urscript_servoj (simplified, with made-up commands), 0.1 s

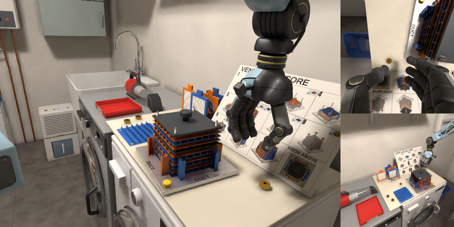R joints 55 36 30 102 -21 48 -86, 621 -359 151, 2 2 -100, 33 94 2, 44, tips 0 -35 176, 30 32 178, 0 33 178, -30 33 178. Torso joints 529. Base. Camera 92 -519 402, 71 60 -36, 65 -76 3
servoj([0.9635, 0.6218, 0.5187, 1.7769, -0.3691, 0.8373, -1.5092])
rq_move(181)
set_thumb([0.000, -0.035, 0.176])
set_index([0.030, 0.032, 0.178])
set_middle([0.000, 0.033, 0.178])
set_ring([-0.030, 0.033, 0.178])
set_torso([0.529])
set_base([0.000, 0.000, 0.0000])

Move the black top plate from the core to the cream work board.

servoj([0.9659, 0.5385, 0.5537, 1.8116, -0.3128, 0.8869, -1.4931])
rq_move(180)
set_thumb([0.000, -0.036, 0.175])
set_middle([0.000, 0.032, 0.178])
set_ring([-0.030, 0.032, 0.178])
set_base([0.000, 0.000, 0.0002])
